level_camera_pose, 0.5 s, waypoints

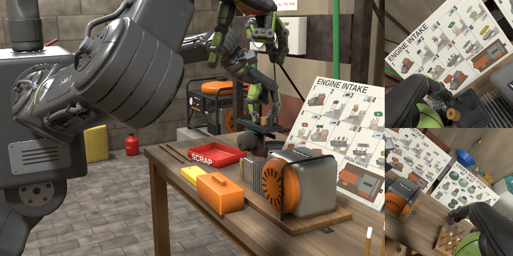R 86 75 718, 0 100 0, 93 0 37, 96, tips 15 -12 123, 23 106 124, 6 106 125, -10 40 67, -21 39 60. L 174 265 1091, 1 100 1, -92 1 -40, 27, tips 15 -26 124, 24 -68 125, 7 -67 126, -10 -40 66, -21 -39 60. Base. Camera 474, -1 26 97, 100 4 0
R521519429500600500593500537096t500500500i500500500m500500500r500500500l500500500 L544566523501600501408501460027t500500500i500500500m500500500r500500500l500500500 B500500500

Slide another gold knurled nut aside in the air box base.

Ri499500500m499500500l500500501 L544566523501600501408501460009t500491500i500510500m500508500l500500499
